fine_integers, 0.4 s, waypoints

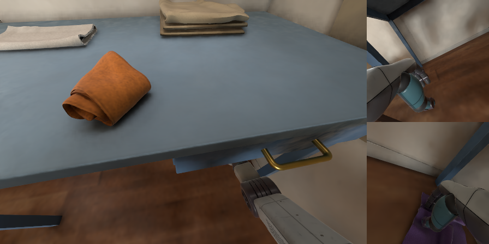R 929 -278 22, 1 0 -100, 94 -35 1, 30, tips 21 34 153, 29 83 155, 6 85 154. L 195 541 342, 19 -6 -98, -95 -26 -17, 46, tips 21 -25 153, 30 -91 155, 6 -91 155. Base. Head 0 52. Camera 339 0 943, 62 0 -79, 0 -100 0
92865,-27759,2191,25733,17831,159,2987,2122,3367,15291,2946,8336,15464,581,8452,15419,19478,54138,34184,-24171,18681,-2864,4561,2111,-2492,15336,3007,-9086,15487,588,-9100,15504,0,0,0,11,9085

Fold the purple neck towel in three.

92651,-27758,1785,25746,17848,115,443,2293,5138,14883,2946,7126,15165,581,7805,15280,19503,54130,34181,-24176,18684,-2850,4577,2132,-2554,15342,3011,-9089,15485,591,-9104,15500,1,-4,-2,31,9085
